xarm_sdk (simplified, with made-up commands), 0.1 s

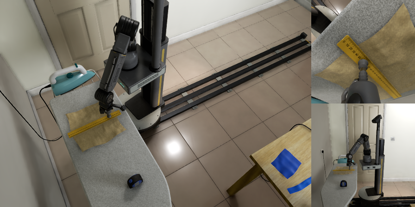R 389 284 893, 0 1 -100, 54 84 1, 40. Base. Camera 665 968 2091, -38 -41 -83, -77 63 4
arm.set_servo_cartesian([388.5, 283.7, 893.4, 179.3, -0.4, 147.1])
arm.set_gripper_position(850)
base.move(0.0, 0.0, 0.0)

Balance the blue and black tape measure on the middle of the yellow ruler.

arm.set_servo_cartesian([388.5, 283.7, 910.4, 177.5, -1.5, 143.1])
base.move(-0.2, 0.1, 0.0)
